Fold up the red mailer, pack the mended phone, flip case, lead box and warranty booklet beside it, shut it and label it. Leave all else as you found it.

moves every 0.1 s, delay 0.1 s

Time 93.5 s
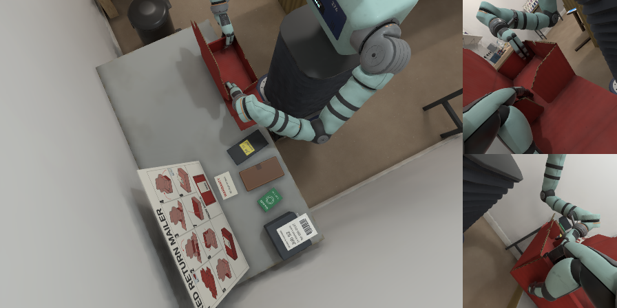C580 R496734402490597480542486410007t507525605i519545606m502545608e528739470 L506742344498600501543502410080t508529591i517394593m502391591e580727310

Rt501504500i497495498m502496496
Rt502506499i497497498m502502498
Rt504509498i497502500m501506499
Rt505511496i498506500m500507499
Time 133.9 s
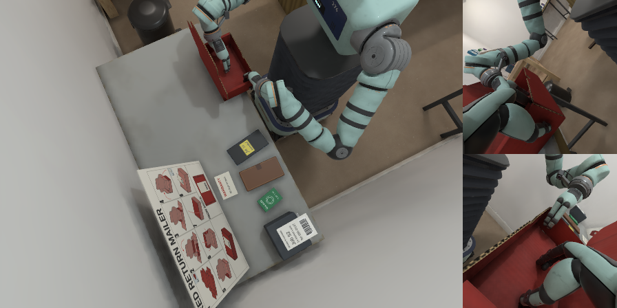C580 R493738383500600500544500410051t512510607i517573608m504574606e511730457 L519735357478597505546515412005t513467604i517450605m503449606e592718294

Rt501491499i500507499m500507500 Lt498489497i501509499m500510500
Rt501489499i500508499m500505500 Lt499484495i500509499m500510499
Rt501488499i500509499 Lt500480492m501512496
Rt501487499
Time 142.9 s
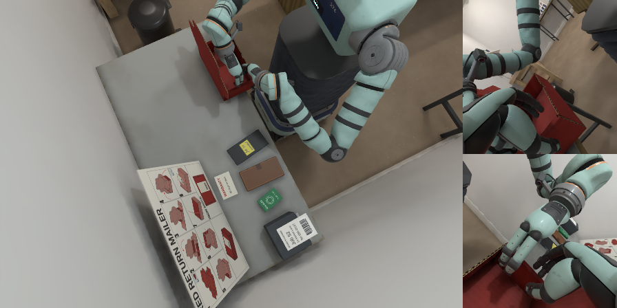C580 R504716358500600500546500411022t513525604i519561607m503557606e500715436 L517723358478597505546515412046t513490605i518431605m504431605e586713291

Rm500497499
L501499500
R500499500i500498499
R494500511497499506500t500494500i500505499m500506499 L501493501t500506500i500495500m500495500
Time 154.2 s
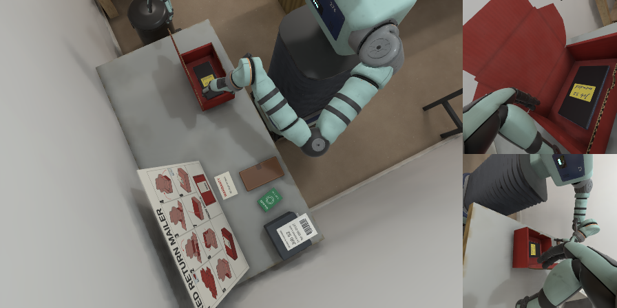C580 R439701407480592465588501453063t513502604i518577605m503577605e484688462 L495721334500600500599500488080t513510603i518412605m503411605e575693286

L533501443500528500500
L533502442500528500500e550494483
L533502442500528500500e541495490
L533501442500528499500e531495494
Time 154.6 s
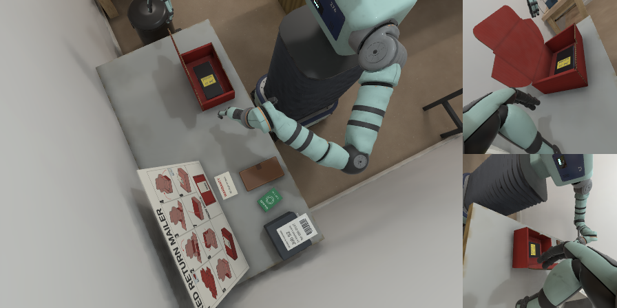C580 R439701407480592465588501453063t513502604i518577605m503577605e484688462 L508722312499600500588500452080t513510603i518412605m503411605e599690277

L533501442500528499500
L533502444500528500500
L532504446500527500500
L528512453500523499500
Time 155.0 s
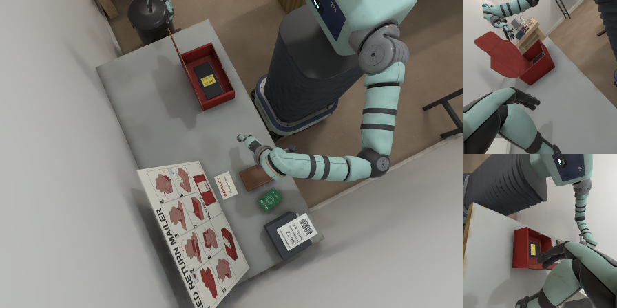C580 R439701407480592465588501453063t513502604i518577605m503577605e484688462 L522723287499600500560501420080t513510603i518412605m503411605e606687276

L522519463500519499500
L513514480499511499500
L505504494
hold
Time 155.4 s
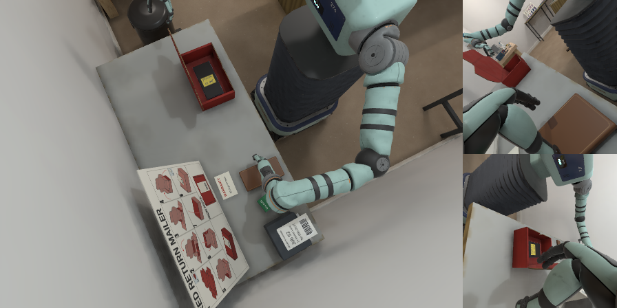C580 R439701407480592465588501453063t513502604i518577605m503577605e484688462 L529729274500600501541501409080t513510603i518412605m503411605e605688276

L501498501500500500500
hold
hold
hold
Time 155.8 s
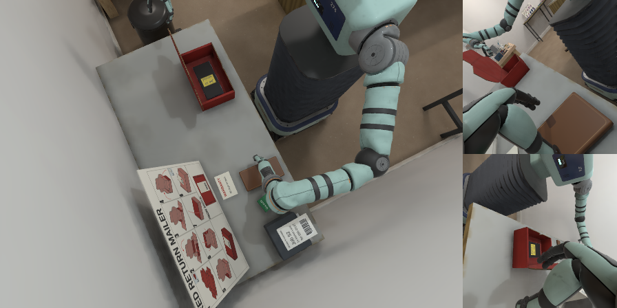C580 R439701407480592465588501453063t513502604i518577605m503577605e484688462 L529729274500600501541501409080t513510603i518412605m503411605e605688276

hold
L500510500t500503499i500497499m500497499
L499522500500499500500
L499523500
L500517500499499500500
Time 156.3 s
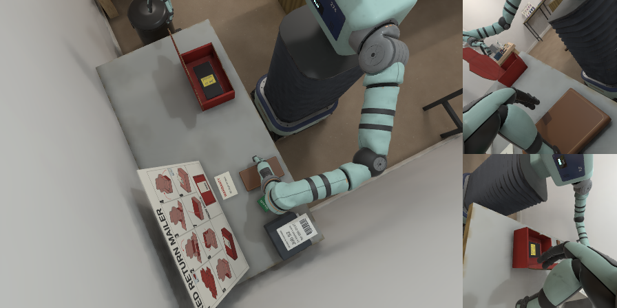C580 R439701407480592465588501453063t513502604i518577605m503577605e484688462 L529736274500600501542501409080t513512603i518409604m503408604e603693277

L501509501
hold
hold
hold
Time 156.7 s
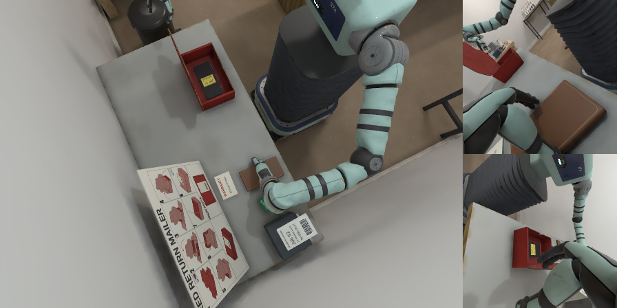C580 R439701407480592465588501453063t513502604i518577605m503577605e484688462 L529739274500600500542500409080t513513603i518409604m503408604e604694278

Lt500496501i500504501m500503501
Lt500490502i500510502m500508501
Lt500488502i500512502m500512501
Lt500492501i500507501m500511501
Lt500499500i500499500m500506500
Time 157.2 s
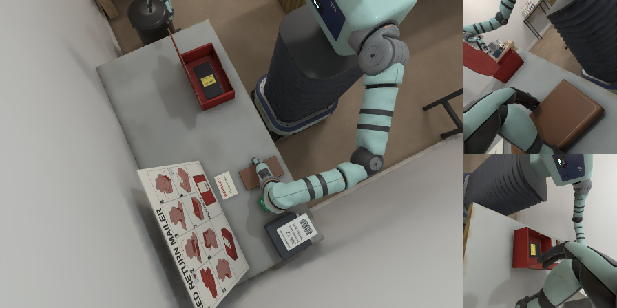C580 R439701407480592465588501453063t513502604i518577605m503577605e484688462 L529739274500600500542500409075t513505604i518418605m503418605e604694278

Lt500494501i500502500m500501500
Lt500487502i500507501m500502500
Lt500480502i500512502m500504501
L501497501t500480501i500512501m500506500
L501490501i499513501
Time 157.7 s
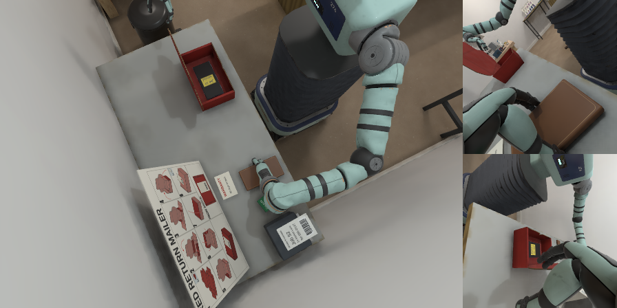C580 R439701407480592465588501453063t513502604i518577605m503577605e484688462 L529739274500600501542501409073t513503604i518418605m503417605e604694278

L500482501m500507500
L500474501
L501471501
L502480501
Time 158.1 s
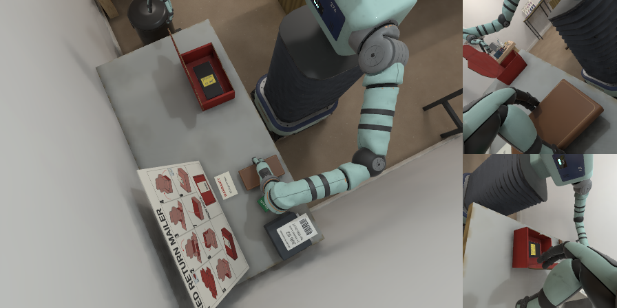C580 R439701407480592465588501453063t513502604i518577605m503577605e484688462 L529731273500600500542500409073t513503604i517418605m503417605e604689276

hold
hold
hold
L492488516500494500500
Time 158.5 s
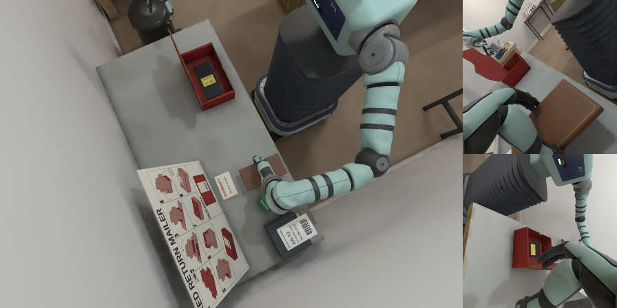C580 R439701407480592465588501453063t513502604i518577605m503577605e484688462 L529728274500600500542500409073t513503604i517418605m503417605e604688276

L483478533500487500500
L478481545500482500500
L475487552501480500500
L473491555501479501500
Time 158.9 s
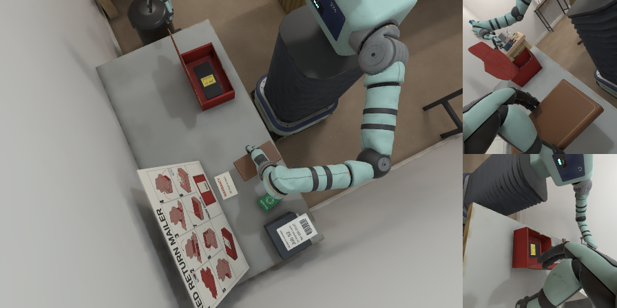C580 R439701407480592465588501453063t513502604i518577605m503577605e484688462 L520721291501600500563499422073t512503604i517418605m503417605e604687276

L472492555500478501500
L472491555500478501500
L472491556501478501500e467506507
L472491557501478501500e460507511
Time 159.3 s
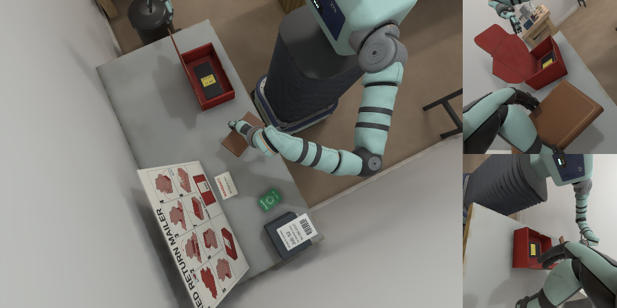C580 R439701407480592465588501453063t513502604i518577605m503577605e484688462 L507719315501600500585499447073t512503604i517418605m503417605e593688278

L472492556500478501500e454504515
L472491556500477501500e449502521
L472491555500477501500
L473493553500477502500
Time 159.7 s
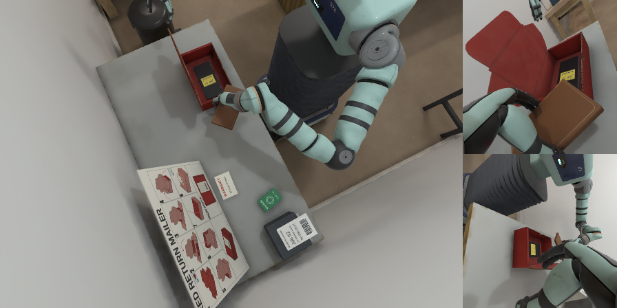C580 R439701407480592465588501453063t513502604i518577605m503577605e484688462 L496716336501600500597499475073t512503604i517418605m503417605e571688286

L474495549500476502500
L476497542500475501500
L478500537500474501500
L481504531500475501500
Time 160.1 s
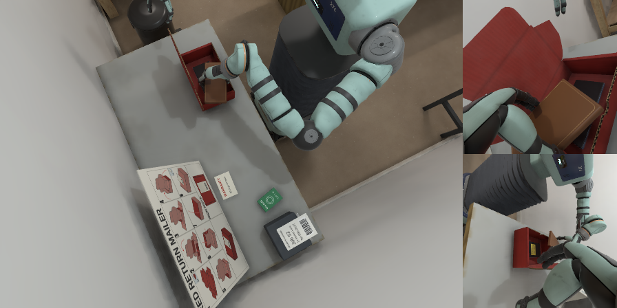C580 R439701407480592465588501453063t513502604i518577605m503577605e484688462 L484716356501600501599499512073t512503604i517418605m503417605e551684302

L484509525500478501500
L490518516500485501500
L495527508499492501500
L499530503500496501500
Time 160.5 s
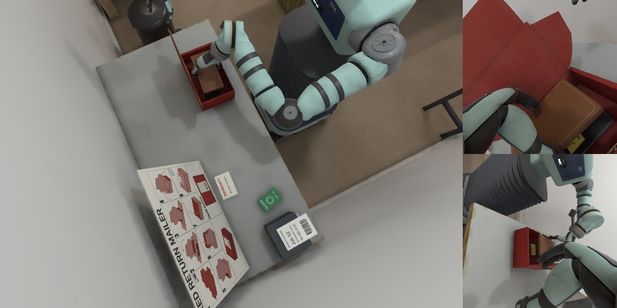C580 R439701407480592465588501453063t513502604i518577605m503577605e484688462 L478722365501600501592499539073t512503604i517418605m503417605e544687314

L501527501
L502522500
L501516500
L501508500
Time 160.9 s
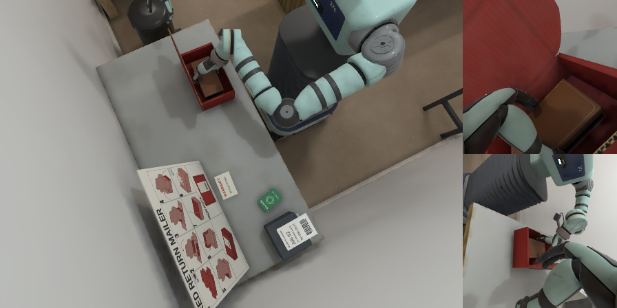C580 R439701407480592465588501453063t513502604i518577605m503577605e484688462 L478734366500600501591500541073t512503604i517418605m503417605e545693315

hold
hold
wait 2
L502498499
L502498498
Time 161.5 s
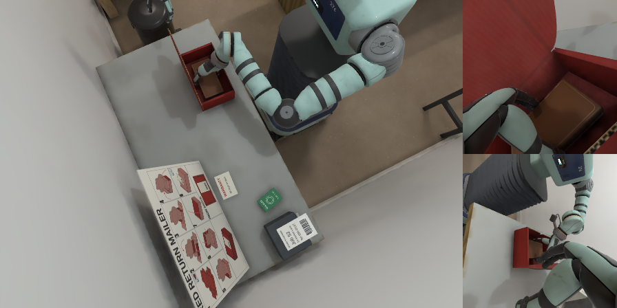C580 R439701407480592465588501453063t513502604i518577605m503577605e484688462 L478736365500600501591500541073t512503604i517418605m503417605e546693315

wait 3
Lt500491501i500506501m500503500
Lt501500500i500501500m500501500
Lt500501500i500499500m500499500
Lt500501500i500498500m500498500
